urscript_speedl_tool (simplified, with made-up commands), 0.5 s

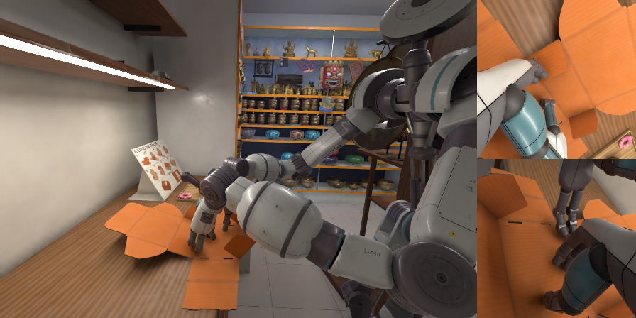R -63 453 776, 0 100 0, -65 0 -76, 49, tips 21 23 153, 30 92 154, 6 93 154. L -118 359 730, -15 28 95, 21 -93 31, 119, tips 22 44 130, 30 -158 131, 5 -160 132. Base. Camera 1316, 1 22 98, 100 -3 0

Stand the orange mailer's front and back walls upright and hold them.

right: speedl(in_tool([0.000, 0.000, 0.000, 0.00, 0.00, 0.00]), a=5)
right: rq_move(153)
right: set_thumb([0.000, 0.000, 0.000])
right: set_index([0.000, 0.000, 0.000])
right: set_middle([0.000, 0.000, 0.000])
left: speedl(in_tool([0.020, -0.025, -0.144, 0.00, -0.25, 0.00]), a=5)
left: rq_move(0)
left: set_thumb([0.000, 0.000, 0.000])
left: set_index([0.000, -0.002, 0.000])
left: set_middle([0.000, 0.000, 0.000])
set_base([0.000, 0.000, 0.000])
